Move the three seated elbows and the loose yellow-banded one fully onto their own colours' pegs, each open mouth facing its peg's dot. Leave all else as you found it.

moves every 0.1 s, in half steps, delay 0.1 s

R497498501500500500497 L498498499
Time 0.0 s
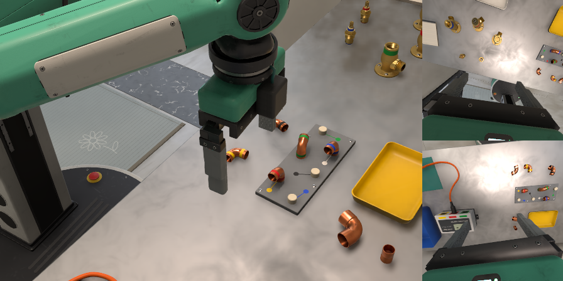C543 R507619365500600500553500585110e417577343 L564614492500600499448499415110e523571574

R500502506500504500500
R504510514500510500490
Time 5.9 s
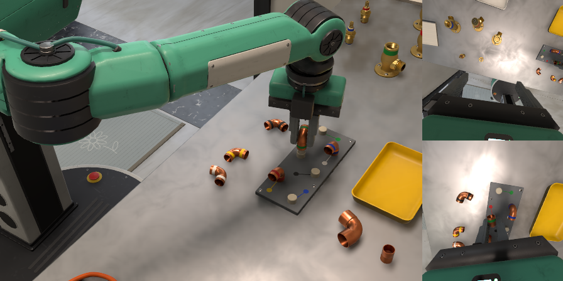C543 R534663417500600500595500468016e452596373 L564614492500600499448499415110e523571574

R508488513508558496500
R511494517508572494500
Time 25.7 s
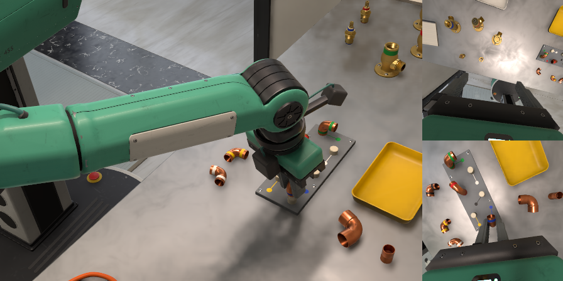C543 R527663390519597515561500421016e430597349 L564614492500600499448499415110e523571574

hold
hold
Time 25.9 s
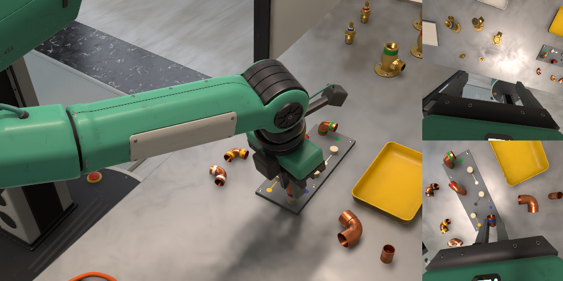C543 R527663390519597515561500421016e430597349 L564614492500600499448499415110e523571574

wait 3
R497504501
R496512501
R497512501
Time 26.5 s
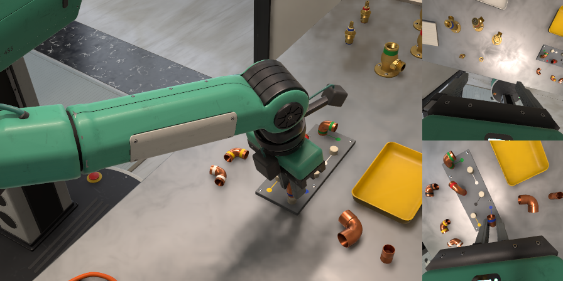C543 R527664391519597515561500421016e430598349 L564614492500600499448499415110e523571574

R499506502497500501500
R499502502497500503500
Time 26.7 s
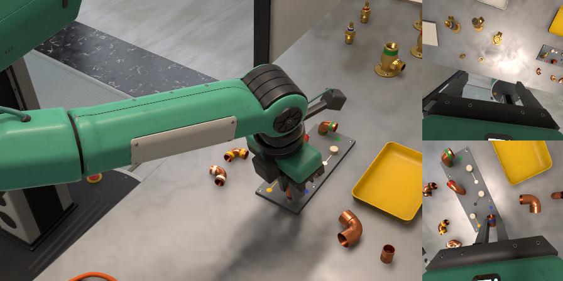C543 R527665391519597515561500421016e430598349 L564614492500600499448499415110e523571574

R501502503494500506500
R501502503488500515500
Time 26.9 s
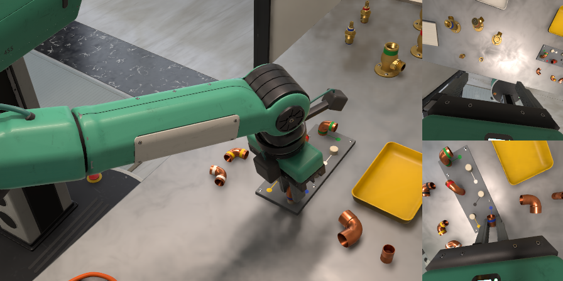C543 R527666391517598513561500421016e431598350 L564614492500600499448499415110e523571574

R501502503483500524500
R499506502485500520500
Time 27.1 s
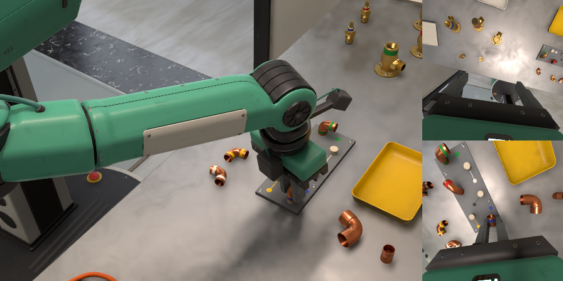C543 R527666391512599509561500421016e435597353 L564614491500600499448499415110e523571574

R497506501487500514500
R497506501
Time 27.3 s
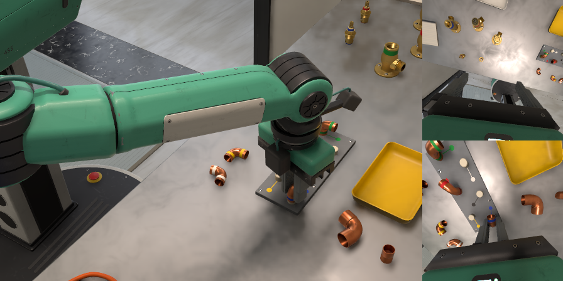C543 R527667391503600503561500421016e439595357 L564614492500600499448499415110e523571574

R498506499
R498504499500500500500
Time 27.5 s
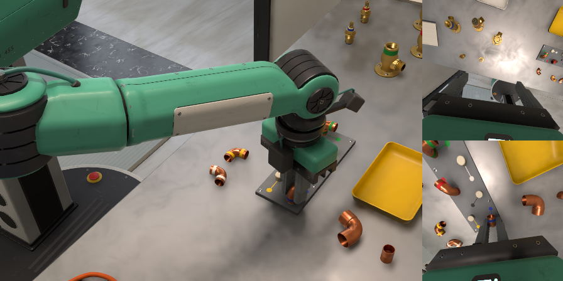C543 R527668391500600499561500421016e441595359 L564614492500600499448499415110e523571574

hold
hold
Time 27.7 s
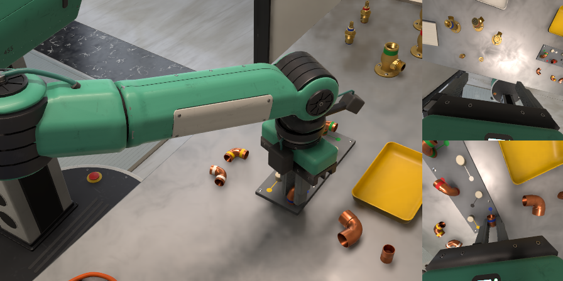C543 R527668391500600499561500421016e441596359 L564614492500600499448499415110e523571574

R497498501500500500517
R497496501
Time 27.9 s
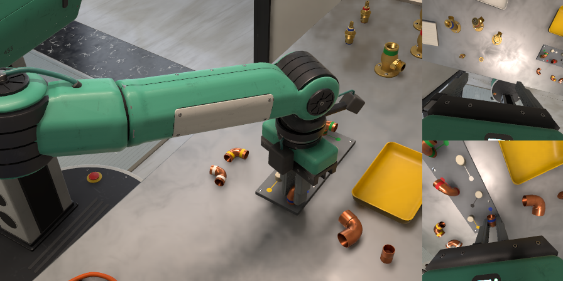C543 R527668391499600499561500421016e442596360 L564614492500600499448499415110e523571574

hold
hold
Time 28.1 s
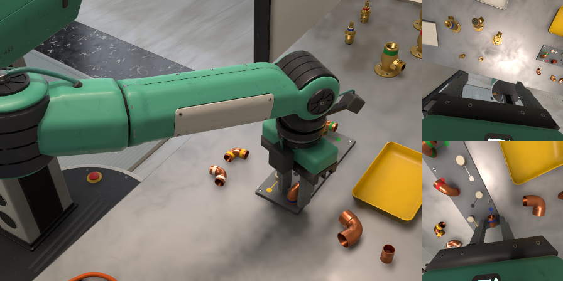C543 R527668391499600499561500421033e442595360 L564614492500600499448499415110e523571574

hold
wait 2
R498488499
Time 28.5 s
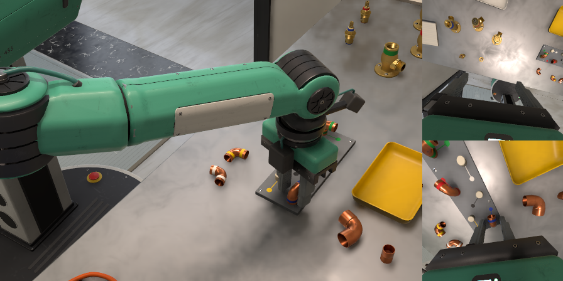C543 R527668391499600499561500421033e442595360 L564614492500600499448499415110e523571574

R496474499
R496456501e501474503
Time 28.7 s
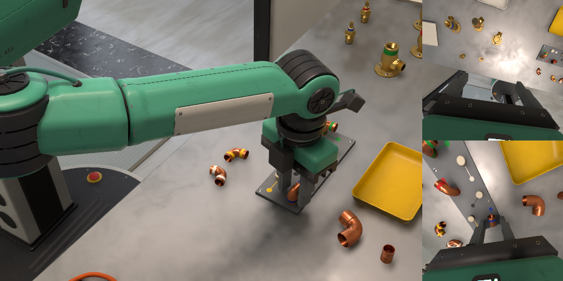C543 R527667391499600499561500421033e442595360 L564614492500600499448499415110e523571574

R492446506499498504503
R481448517492494510500
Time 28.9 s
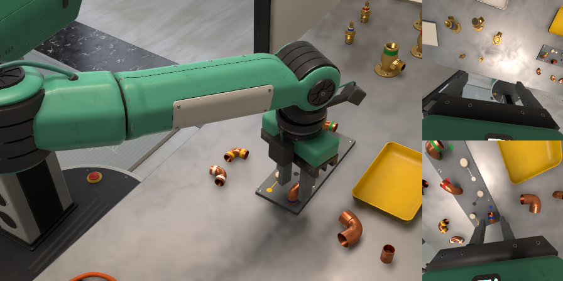C543 R527663391499600499561500421033e441592359 L564614492500600499448499415110e523571574

R467464533485488518504
R451490550474480527500
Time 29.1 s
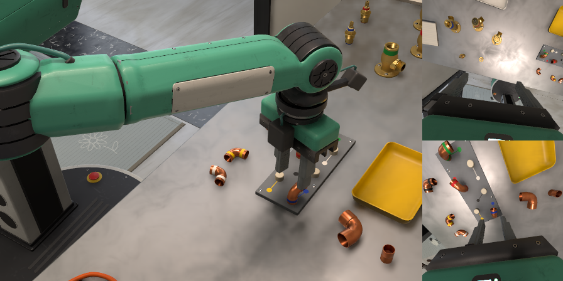C543 R526657393496600497563500422036e442588361 L564614492500600499448499415110e523571574

R437514565467476535504
R433526572461474537500
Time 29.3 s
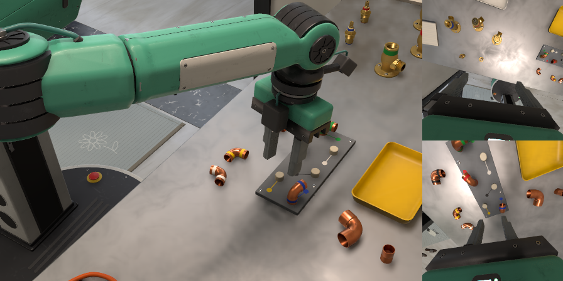C543 R521656398487598487568499427040e445585365 L564614492500600499448499415110e523571574

R433530570460474535500
R444528557465478526500e548500580
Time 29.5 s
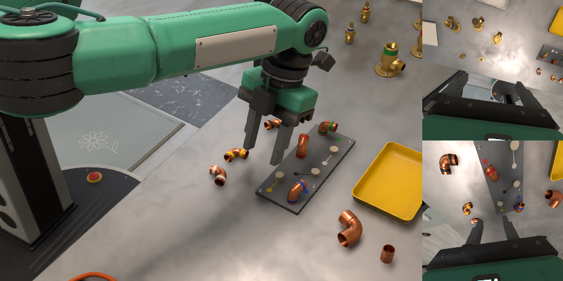C543 R512660408473591467577499436044e454585377 L564614492500600499448499415110e523571574

R458522540474484519500e536486572
R475514523485492512500e523488550
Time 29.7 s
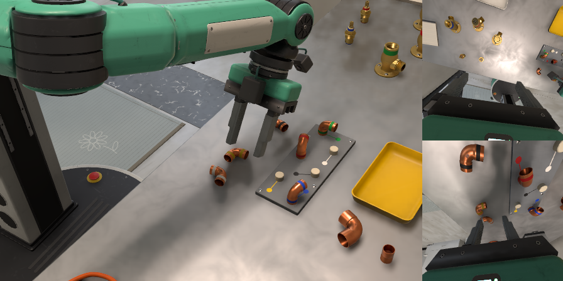C543 R507663414468583454582499442044e458583385 L564614492500600499448499415110e523571574

R488506511494496504503
R495502502
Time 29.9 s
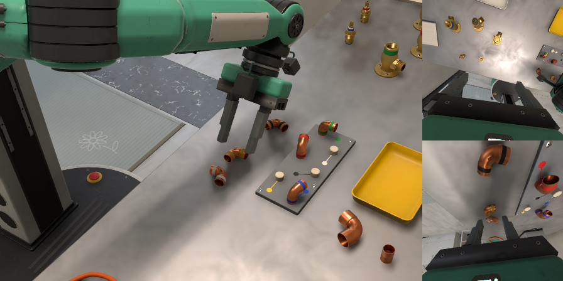C543 R505664416467580450583499444044e459582387 L564614492500600499448499415110e523571574

R496500499
hold
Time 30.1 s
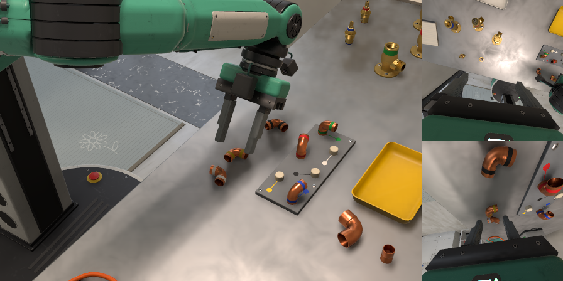C543 R504665416467580449583499445047e459582387 L564614492500600499448499415110e523571574

hold
hold
hold
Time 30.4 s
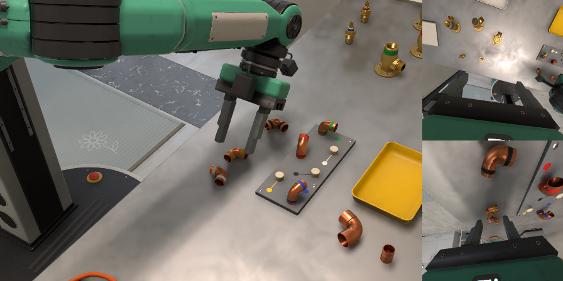C543 R504665416467580450583500445047e459582387 L564614492500600499448499415110e523571574

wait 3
R498506499
R498512499
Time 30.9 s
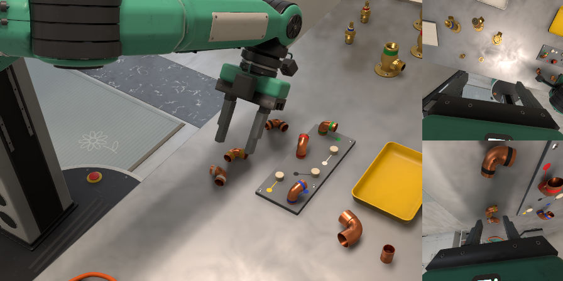C543 R504665416467580450583499445047e459583387 L564614492500600499448499415110e523571574

R497520501
R497522501502500501500
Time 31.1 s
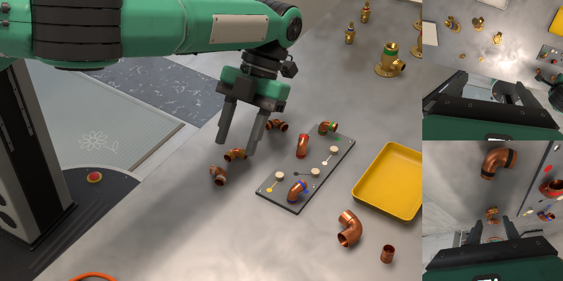C543 R505667416467580450583499445047e459584388 L564614492500600499448499415110e523571574

R498520499
R498512499
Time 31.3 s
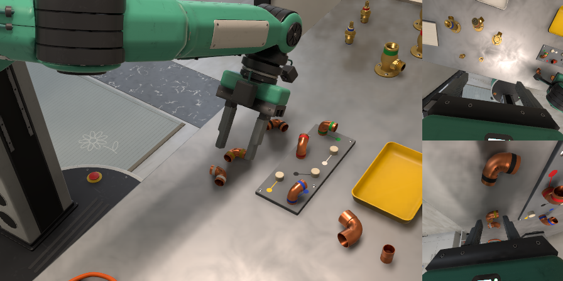C543 R505669416467580450583500444047e460586388 L564614492500600499448499415110e523571574

R496506501
hold
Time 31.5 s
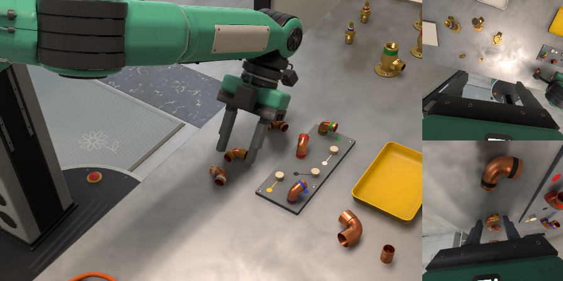C543 R505671416466580450583500445047e460586388 L564614492500600499448499415110e523571574

R498498499
R498498499500500500492
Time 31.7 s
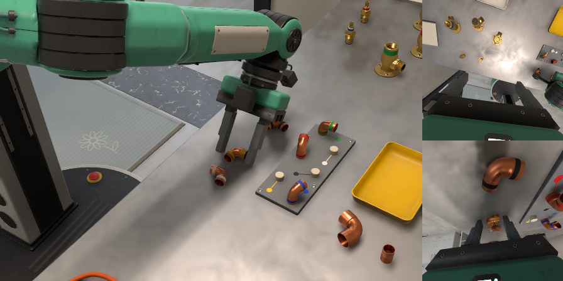C543 R504671416467580450583500445047e460587388 L564614492500600499448499415110e523571574

hold
R498498499500500500492
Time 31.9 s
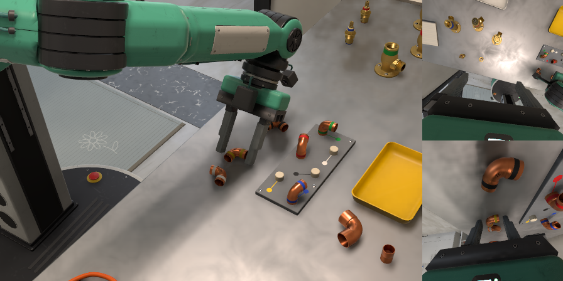C543 R505671416466580450583500445039e460587388 L564614492500600499448499415110e523571574

R498498499500500500492
hold
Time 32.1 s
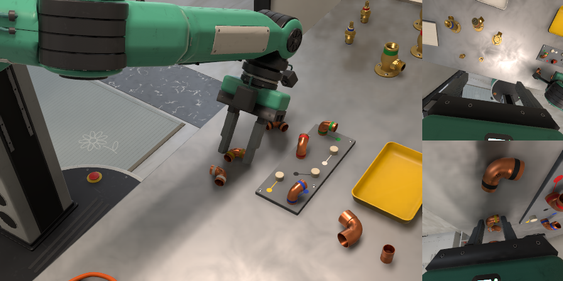C543 R505671416466580450583500445038e460587388 L564614492500600499448499415110e523571574

R496498499501500498492
hold
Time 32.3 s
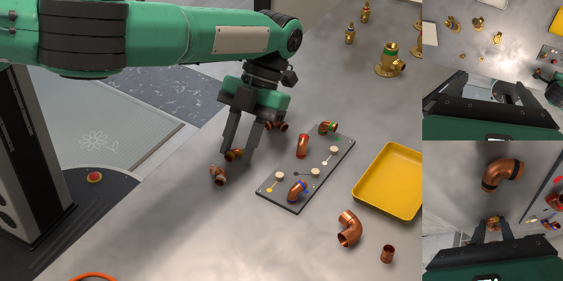C543 R505671416466580450583500445032e460586388 L564614492500600499448499415110e523571574

hold
hold
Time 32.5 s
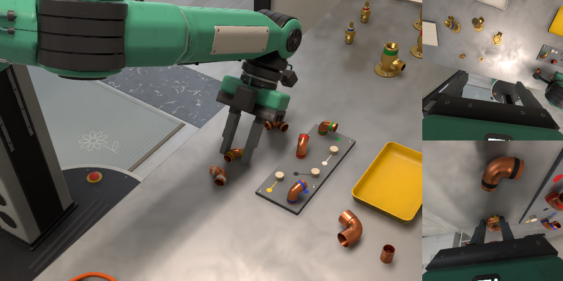C543 R505671416467580450583500445031e460586388 L564614492500600499448499415110e523571574

hold
R498492499
R498484499
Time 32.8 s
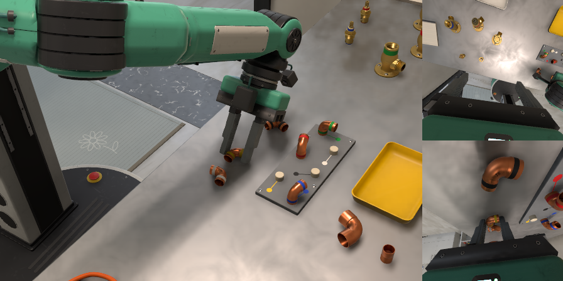C543 R505671416467580450583500445031e460586388 L564614492500600499448499415110e523571574

R498478499
R498476499501504498500
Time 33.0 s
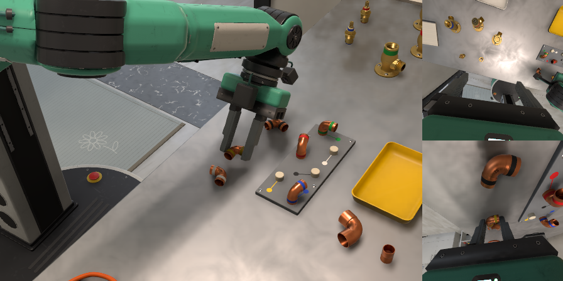C543 R505669416467580450583500445031e459586388 L564614492500600499448499415110e523571574

R501474496508514490500
R507472492515524480500
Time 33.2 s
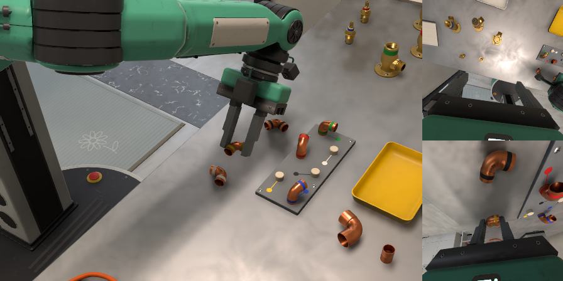C543 R505666416467581452582499443031e459584387 L564614492500600499448499415110e523571574

R513476486525538466500
R519486481529550453500
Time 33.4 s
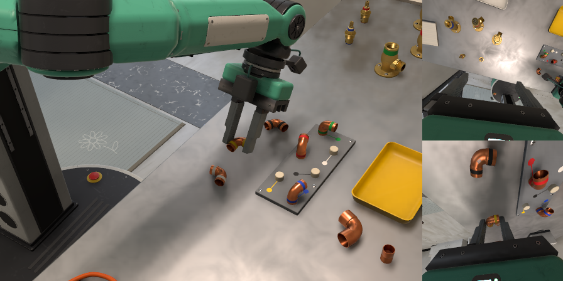C543 R506663415470587461575496434031e457582383 L564614492500600499448499415110e523571574

R524494479526556443500
R527496478522560438500
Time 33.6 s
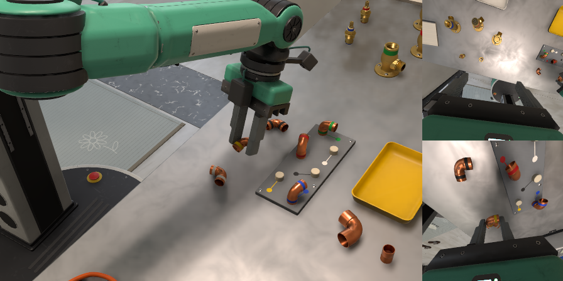C543 R510663412486597479553489416031e448581369 L564614491500600499448499415110e523571574

R527496478515562433500
R527498478507562431500
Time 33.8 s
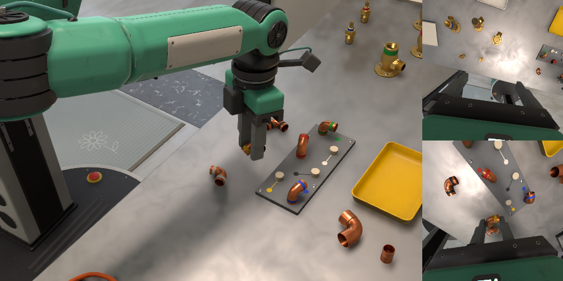C543 R513662410507599486528484405031e441580361 L564614492500600499448499415110e523571574

R527498478498562432500
R525498477492562433500
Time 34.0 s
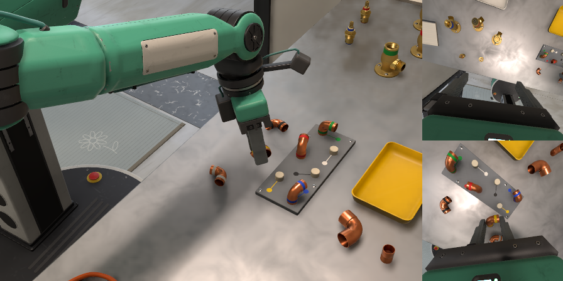C543 R515662408523596484507481402031e439579359 L564614492500600499448499415110e523571574

R524498479483556439500
R522498480481550447500
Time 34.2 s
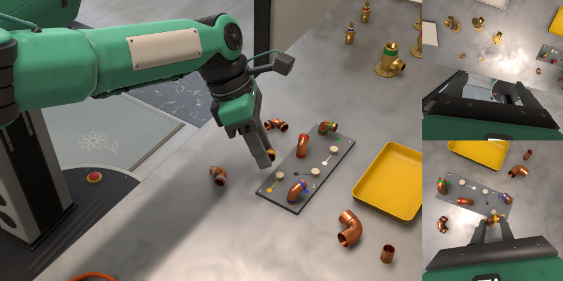C543 R519662405544584469475478406031e438579359 L564614492500600499448499415110e523571574

R516498484480542459500
R511500487483532471500
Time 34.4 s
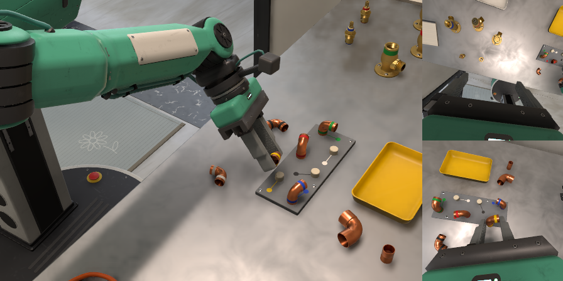C543 R521662404549576458460478411031e440580360 L564614492500600499448499415110e523571574

R506500489486524478500
R503500492491516484500
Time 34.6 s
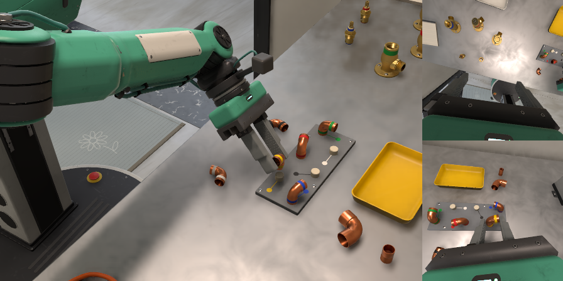C543 R522662402552567447446477419031e445583365 L564614492500600499448499415110e523571574

R501502496494508492500
R499502497497504497500
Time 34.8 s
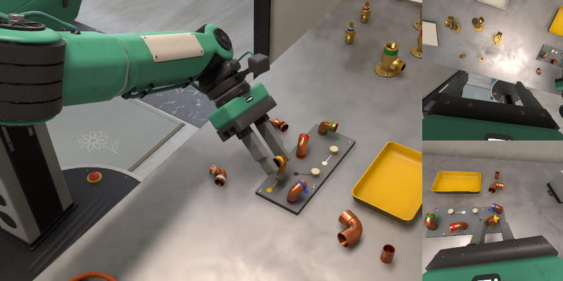C543 R523663402552564444443477421031e446584366 L564614492500600499448499415110e523571574

hold
hold
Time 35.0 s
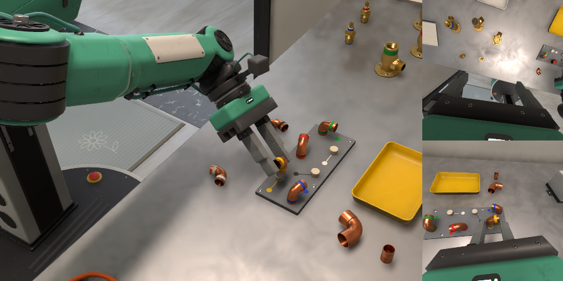C543 R523663402552564443442477422031e446584366 L564614492500600499448499415110e523571574

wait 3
R498504499
R498510499502500501500
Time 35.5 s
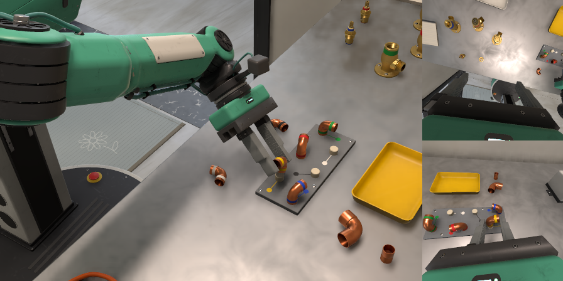C543 R523663402552564443442477422031e446584366 L564614492500600499448499415110e523571574

R496510499
R496506499
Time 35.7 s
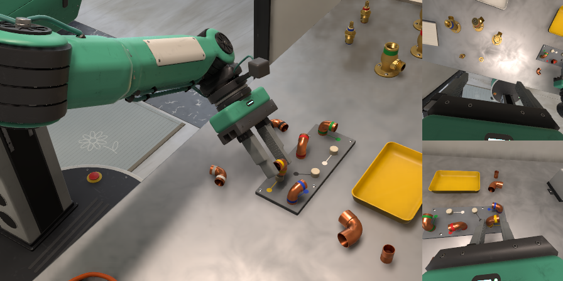C543 R523665402552564443442477422031e447586366 L564614492500600499448499415110e523571574

R494504498
R492502497501500496500
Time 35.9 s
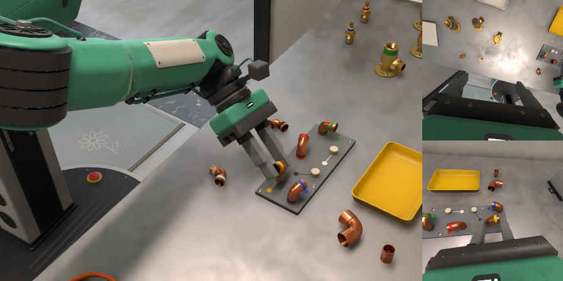C543 R523666402552564443442477422031e447586366 L564614492500600499448499415110e523571574

R492502497510500484500
R493504495519500475500e475516468
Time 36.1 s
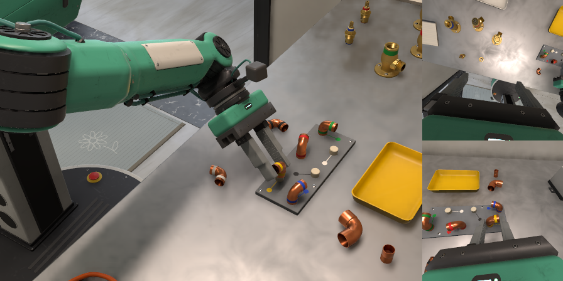C543 R522666402555563445441483421031e445587364 L564614492500600499448499415110e523571574

R493506495519500475500
R494508498515500482500
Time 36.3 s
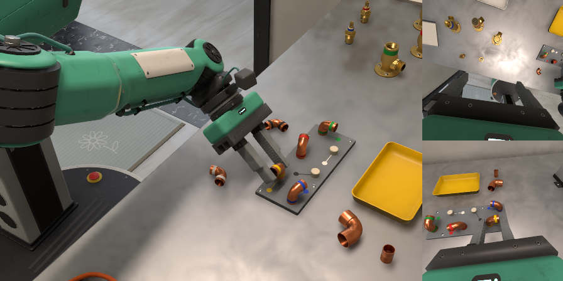C543 R522666401562561451441495420031e442589361 L564614492500600499448499415110e523571574

R496510499508500490500
R496508499
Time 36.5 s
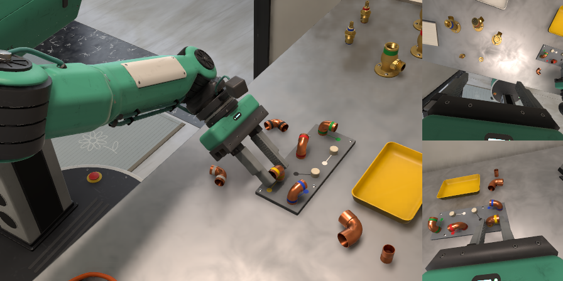C543 R522667401564561453441500420031e441590359 L564614492500600499448499415110e523571574

R498504499
hold
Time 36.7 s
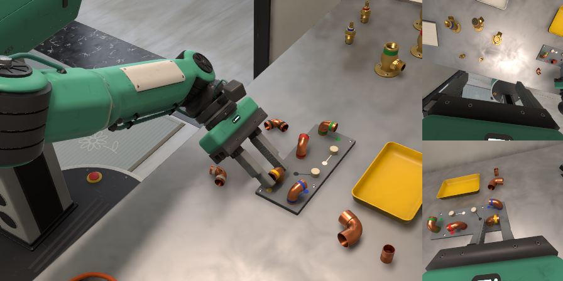C543 R522668401565560453441501420031e441591359 L564614492500600499448499415110e523571574

hold
hold
R496498499499500502516
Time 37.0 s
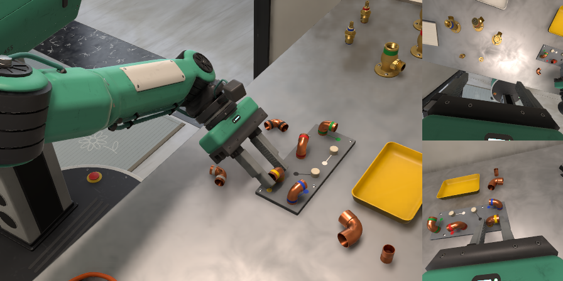C543 R522668401565560453440501420031e441591359 L564614492500600499448499415110e523571574

hold
R498496499
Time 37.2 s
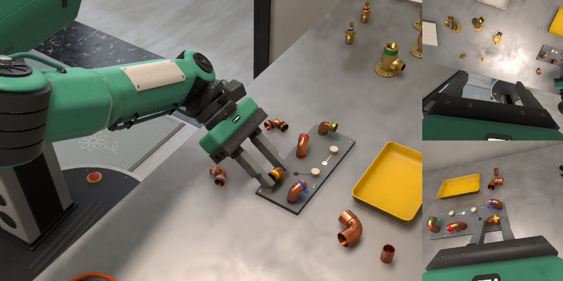C543 R522668401564560453440500420043e441591359 L564614492500600499448499415110e523571574

hold
hold
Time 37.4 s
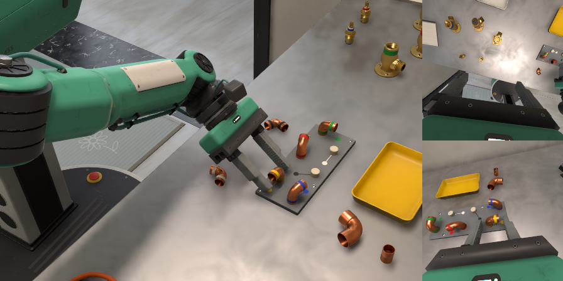C543 R522668401564560453440500420047e441591359 L564614492500600499448499415110e523571574

hold
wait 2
R498488499
